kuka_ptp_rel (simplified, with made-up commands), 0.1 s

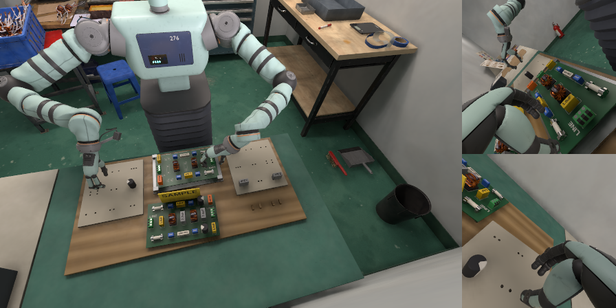R joints 36 69 -46 124 61 -93 105, 445 -285 98, 0 0 -100, 97 -25 0, 33, tips 12 17 104, 21 62 106, 5 62 106. L joints 54 50 -55 95 119 -68 -31, 452 100 95, 0 -9 -100, 2 100 -9, 43, tips 13 -12 104, 20 -67 105, 6 -68 106. Torso joints 312. Base. Camera 897 32 757, -57 17 -80, 23 97 5

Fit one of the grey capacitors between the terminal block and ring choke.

L: PTP_REL {A1 0.17, A2 0.29, A3 0.72, A4 -4.61, A5 2.42, A6 -2.72, A7 -3.56}
L: GRIP(44.4)
